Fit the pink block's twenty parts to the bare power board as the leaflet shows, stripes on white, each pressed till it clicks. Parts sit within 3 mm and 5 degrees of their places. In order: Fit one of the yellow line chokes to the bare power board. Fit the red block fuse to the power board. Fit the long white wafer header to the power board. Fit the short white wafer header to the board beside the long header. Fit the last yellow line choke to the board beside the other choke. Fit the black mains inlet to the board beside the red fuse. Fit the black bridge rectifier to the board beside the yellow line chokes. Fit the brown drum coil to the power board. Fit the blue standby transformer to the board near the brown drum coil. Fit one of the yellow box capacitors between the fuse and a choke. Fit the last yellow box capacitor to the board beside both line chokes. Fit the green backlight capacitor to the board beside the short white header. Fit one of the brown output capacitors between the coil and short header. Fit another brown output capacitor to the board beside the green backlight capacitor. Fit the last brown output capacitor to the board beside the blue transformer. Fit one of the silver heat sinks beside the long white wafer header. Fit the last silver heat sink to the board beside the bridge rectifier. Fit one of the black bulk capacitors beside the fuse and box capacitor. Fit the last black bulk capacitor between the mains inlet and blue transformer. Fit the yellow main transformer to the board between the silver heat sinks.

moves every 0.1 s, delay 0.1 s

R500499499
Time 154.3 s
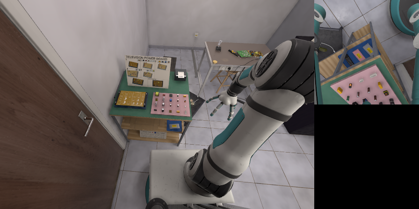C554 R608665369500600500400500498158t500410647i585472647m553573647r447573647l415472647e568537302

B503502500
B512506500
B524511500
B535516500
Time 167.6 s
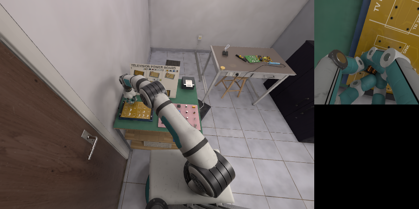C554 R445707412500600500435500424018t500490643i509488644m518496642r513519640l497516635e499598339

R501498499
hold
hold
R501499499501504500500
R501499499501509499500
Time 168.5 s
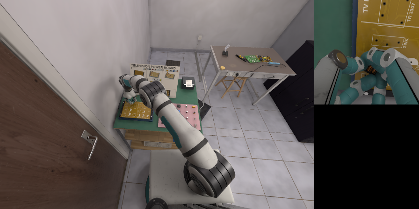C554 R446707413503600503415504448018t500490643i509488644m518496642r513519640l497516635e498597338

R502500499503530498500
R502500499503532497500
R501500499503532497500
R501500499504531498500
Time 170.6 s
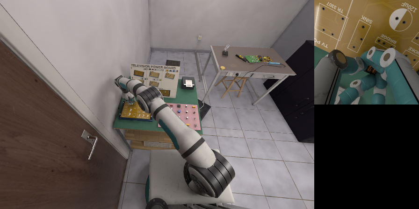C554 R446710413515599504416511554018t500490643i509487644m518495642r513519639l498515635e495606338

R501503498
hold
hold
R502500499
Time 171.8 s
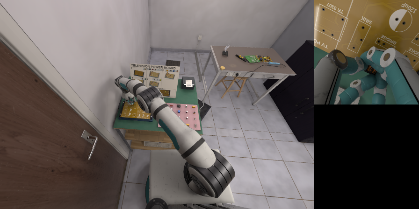C554 R447710413515599503416511554017t500490643i509487644m518495642r514517638l498515635e495606337

R501500498r498466478
hold
hold
R501502498
R501504498
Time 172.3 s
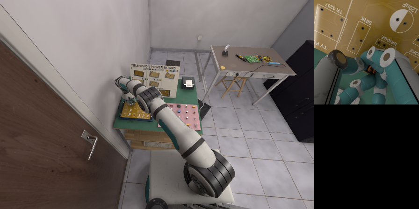C554 R447711413515599504417511554017t500490643i509487644m518494641r514517638l498515635e495606337

R501506498
R502508498
R502509498
hold
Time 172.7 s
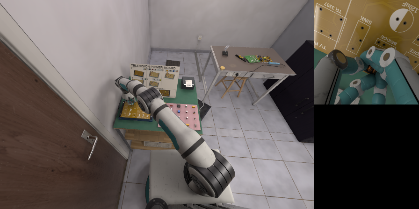C554 R446711413515599504417510554017t500490643i509486644m518494641r514517638l498515635e494607338

Rm467485472
hold
R502507497
R502503497
R502499497i468520469m469485472r499468479l523489484
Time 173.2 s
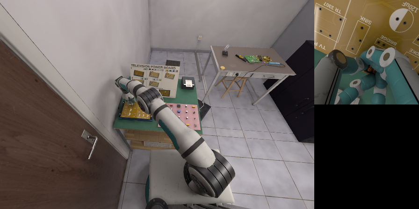C554 R446711413515599504417511554017t500490643i509486644m518494641r514517638l498515635e494607338

R502498497t500512491i477516479m474492482r494475487l514488492
Rt500494500i498509495m488509497r483491501l493484505
Rt500481504i516503502m500526505r472506508l476479511
Rt500480504i519502503m503528506r469510509l471477512
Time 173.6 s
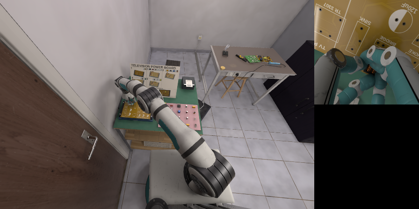C554 R446711412515599503416511554019t500484643i513487644m516499640r508518639l490509639e495606337

R504499501500500500500i516501503m505528507r470512508l473478509
Ri509501501m503524504r472510506l483485503
Ri504502500m499511501r484504502l497496500
R501499499m499508502r499498500l504501500
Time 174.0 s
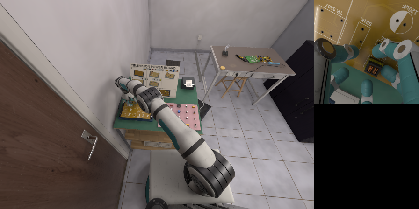C554 R447711413515599503416511554050t500469647i528490646m520523645r476530647l465487647e495606337

R501497499m499507502r505496499
R501494499m499506503
R501490499
R503486499t500502500i499501500m501500500l502501499
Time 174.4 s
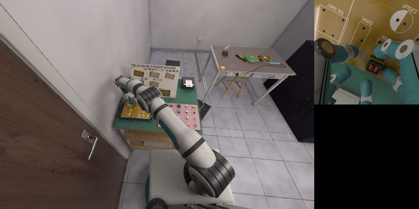C554 R447709412515599503416511554049t500469647i529490646m518530648r481526646l470490647e495604337

R514483498500497500500t500505500i496502500m499494499r503497500l505502499
R528482497500493501500m498493499l505502500
R542487496499490502500t500505500i495501500r503496500l504502500
R551493496499489502500i496501500m497495500r503496500l504502500
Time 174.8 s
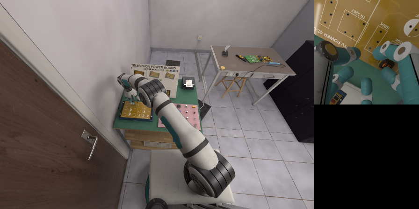C554 R458703412513599504412510546040t500474647i525492647m517524647r483523646l475492647e501589337

R554497496499488502500m497496500r503496500l503501500
R554498496499487503500t500506497i492503496m495492496r505493496l509503496
R555499496499487502500t500501500i499500500m499499500r500499500l501500500
R555499496499487502500m500500501r500500501
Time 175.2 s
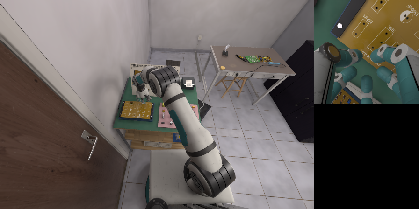C554 R481702411509599505404507528027t500479645i520494645m513518645r487518645l481494645e512575338

R554499496498487502500
R555499496498487502500
R555499496498487501500
R554498496499487501500
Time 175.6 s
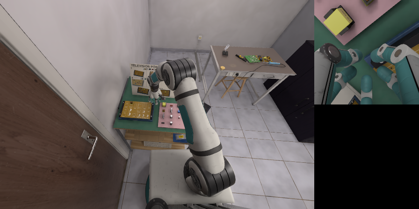C554 R504702410505600504400504508031t500477646i522493646m514520647r486519647l478493646e525568339

R554499495498487502500
R554500496498487502500
R547504497498488501500
R538507497498488501500
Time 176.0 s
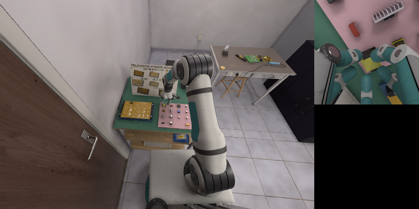C554 R526703409501600502401501488031t500477646i522493646m514520647r486519647l478493646e537565340

R524510497498489501500
R513510498499492500500
R505506499500496500500
hold
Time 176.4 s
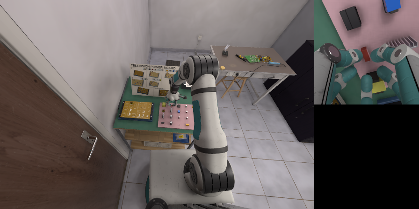C554 R533707408500600500403500476031t500477646i522493646m514520647r486519647l478493646e541567342

R501499499
hold
R501501500
R500511500
R500521499
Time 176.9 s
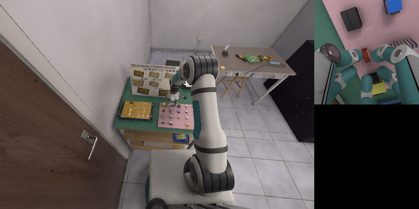C554 R533708408500600500403500476031t500477646i522493646m514520647r486519647l478493646e540569343

R500521499
R501513499
R501505499
hold
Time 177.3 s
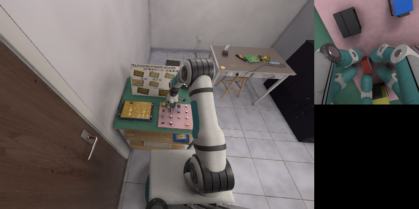C554 R533716408500600500403500476031t500477646i522493646m514520647r486519647l478493646e540573345

hold
Rt500503500i497501500m498496500r502497500l503501500
Rt500505500i496502500m497495500r503496500l504502500
Ri495502500m497495500r503496500l505502500
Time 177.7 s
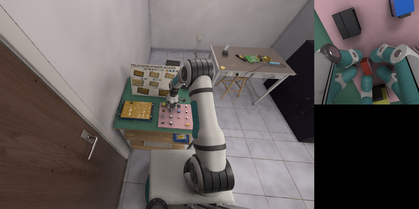C554 R533716408500600500403500476026t500479646i520493647m513517647r488517647l480493647e540573345

Rt500505500i495502500m496495500r503495500l505502500
Rt500499500i495501500m496495500r500499500l505501500
Rt500499500i495501500m496495499l505501500
Ri495502500m496495499r500500499l505501500
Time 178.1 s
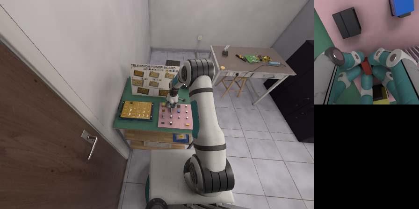C554 R533716408500600500403500476020t500480647i515495647m509512647r488516648l485495647e540573345

R501500499i495502500m499499499l505502500
Ri494502499l505502499
Rt500507497i492502495m495493495r505492496l508503495
Rt500518490i477507483m485479484r515479485l523507483
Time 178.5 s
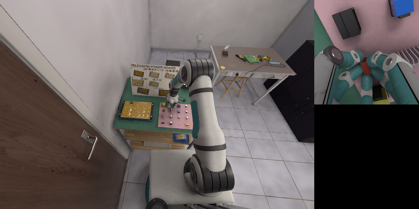C554 R533716408500600500403500476019t500480647i512497647m508511647r489516647l488496647e540573345

Rt500527482i466511469m478470470r522470472l534511469
R501496499t500521487i472509477m482476478r518475479l529509476
R501490499i473509478
R501482499t500521487m482477478r516474479l530509476
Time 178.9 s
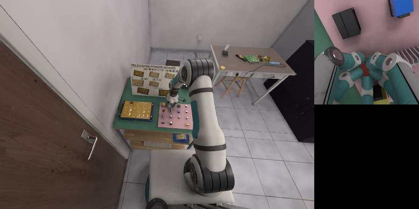C554 R533715408500600500403500476014t500482646i509497645m506508645r491515646l489497646e540572344

R501473500t500522486i472510477m482476477r517473478l530509475
R491470498i472510476m481476476r517473477l531509474
R474474494t500523485i471510475r518472476l532510473
R460483492m481475475r518472475l532510472
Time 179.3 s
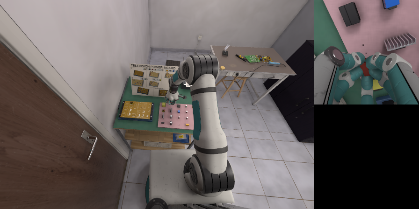C554 R527703407500600500403500476014t500482646i509497645m506508645r491515646l489497646e538565340

R454491492t500524484i470510474m480474474r518471474l533510471
R452497491i469510473m480474473
R452499491t500525483m479474472r519470473l534510470
R452499491i468511472m479473472r519469472l535511469
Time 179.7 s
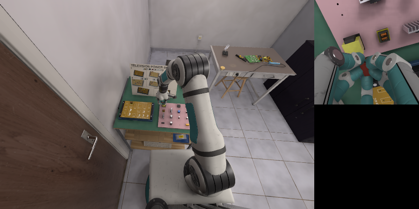C554 R507701403501600500403501476013t500483646i509497645m506508645r491514646l489497646e527564337

R452499491t500526482i468511471m479473471r519469471l535511468
R452499490m478472470l536511467
R452499491t500527481i467511470m478472469r520468469l537511466
R452499491i467511469m478471468r520467468l537511465
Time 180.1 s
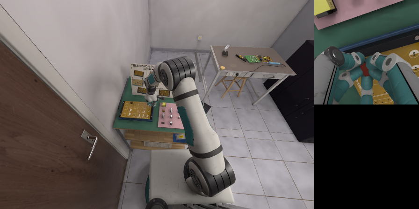C554 R485701400501600500403501476013t500483646i509497645m506508645r490514646l489497646e517567334

R451499491t500528480i466511468m477471467l538511464
R451499491r521466467
R452499490
R452498491
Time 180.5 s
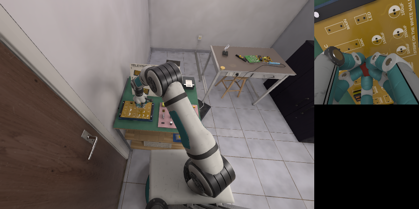C554 R464701396501600500403501477013t500483646i509497645m506507645r490514646l489496646e506571332

R452499491500499501500
R452500491
R452501491
R458505492
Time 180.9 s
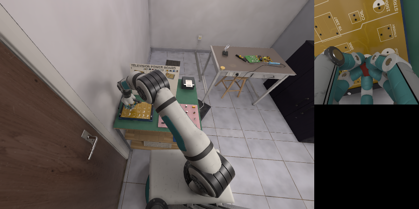C554 R442702392500600500403500476013t500483646i509497645m506507645r490514646l489496646e496579329

R469510493
R482513496
R493511498
R499508499i467511469r520466467l538512463
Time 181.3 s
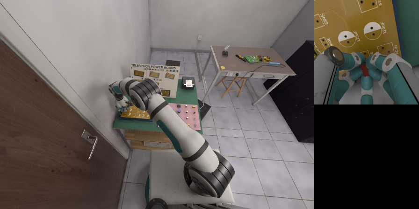C554 R433707390500600500403500476013t500483646i509497645m506507645r490514646l489496646e492587329

R501505499
R501503499
hold
hold
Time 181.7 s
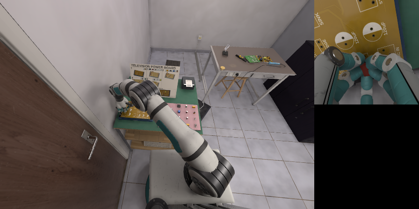C554 R433709390500600500403500476013t500483646i509497645m506507645r490514646l489496646e491588329

hold
R501499498500501500500
R501501498499502500500
R501502498
R502503499t500528479i467511470r520465466l538511463
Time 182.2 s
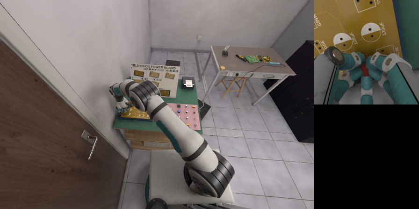C554 R433710390500600499403500477013t500483646i509497645m506507645r490514646l489496646e491589329

R501502499
R501503499
hold
hold
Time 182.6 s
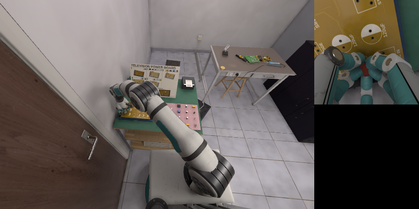C554 R433711390500600499403500477013t500483645i509497645m505507645r490514646l489496646e491590330

R501502499
R501505499i468511471
R502507499
R502508499
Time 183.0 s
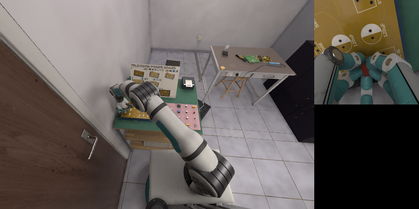C554 R432712391500600499403500477013t500483645i509497645m506507645r490514646l489496646e490591330

R502509498
Rt500528481i465511466m478470466r523468468l537512465
hold
hold
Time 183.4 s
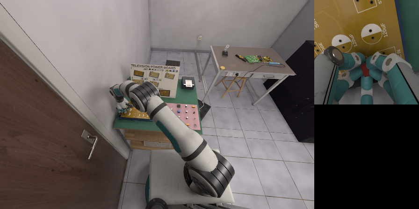C554 R432712391500600500403500477013t500483645i509497645m506507645r491514646l489497646e490591330

R502511498
R501512498
R501513498
hold
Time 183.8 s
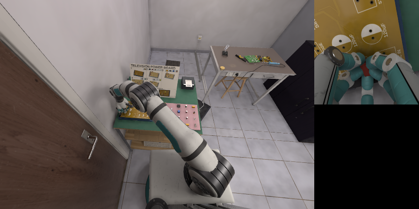C554 R432712391500600500403500478013t500483645i509497645m506507645r491514645l489497645e490591331

hold
R502506498
R502500498t500522486i471509476m482476476r517474478l530510476
R502499498t500508496i489504493m493491493r507490494l511504493
Rt500499500i501500500m501500500r501500500l501500500
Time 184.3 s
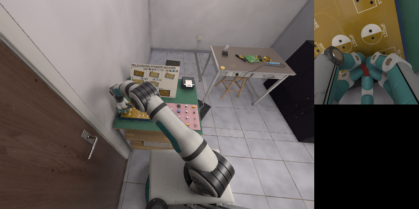C554 R432711390500600499403500478013t500482646i509497645m506507645r491514646l489497646e491590330

Rr500501500l500500499
Rt500500499i500500499m500500499l500500499
Rt500500499m500500499r500501499l500500499
R501499499t500498499i501499499m501501499r499503499l498499499
R501499499r499503500
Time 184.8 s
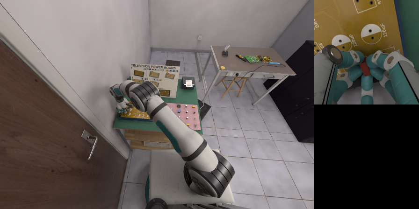C554 R433711390500600499403500477018t500480646i512496646m508510646r490516645l487496646e491590330

Rt500498500i501500500m501501500
Rt500500501r499503501
Rt500501500
R501496499t500502500r499503501
R501493499t500503500
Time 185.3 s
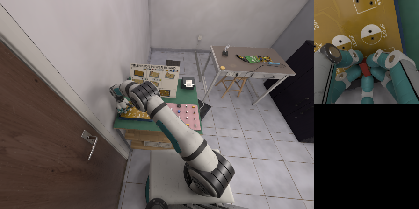C554 R433711390500600499403500477021t500479645i513496646m509511645r489518645l485495645e491590330

R501488499t500502500i502499500m501502500r499500501l498500501
R502483499t500500501i505499500m503504500r500498500l496499501
R508475498i506498501m503506501l495498501
R515469496500501500500t500498501i505498501r500499501
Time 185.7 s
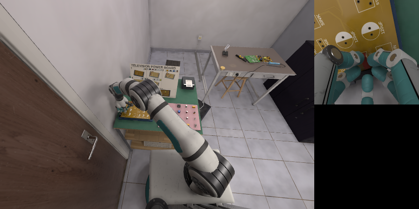C554 R434704390500600499403500477023t500480646i517495646m511514645r488518646l482494646e493584328

R526474494500502500500m502503501
R533484492500502500500i502499500
R528492493m501501500r499499500l499500500
R517495495500501500500i501500500
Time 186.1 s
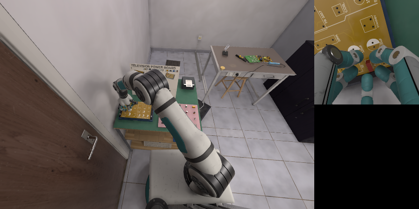C554 R445696387499600499402499480026t500479647i520493646m513517646r488518647l480493646e499571326

R508498497m500501500
hold
hold
hold
Rt500496501i505498502m502503502r498503501l495498502
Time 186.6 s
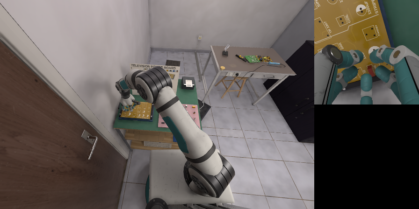C554 R447696387500600499402499480027t500479647i520493646m512517646r487517647l480493646e500570326

Rt500480506i526492507m512516506r489516506l475492507
Rt500459506i560481502m526536506r474536506l440480502
Rt500446500i576476488m532544501r470542501l424476488
Rt500453495i567478476m529540494r471541494l433478476
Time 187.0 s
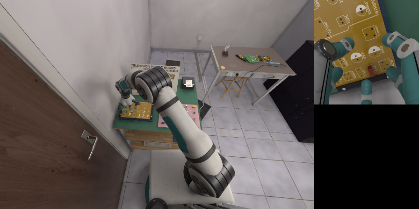C554 R447696387500600499402500480102t500440653i573477652m535548654r466547654l427476652e500570326

Rt500470494m518525493
Rt500486496
Rl493498494
Rt500498499
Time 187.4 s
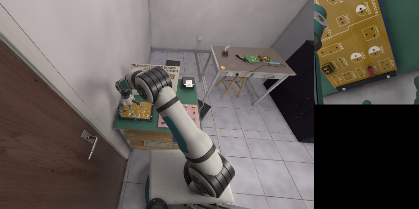C554 R447696387500600499402500480158t500410647i612464630m552572647r448572647l388464630e500570326

R505499499t500505500m498497500r501498500
R512499497500501500500t500509500i501500499m496494500r504494500
R520499495t500511500m494492500r505492500
R526499494500501500500t500510499m494492499r506492499
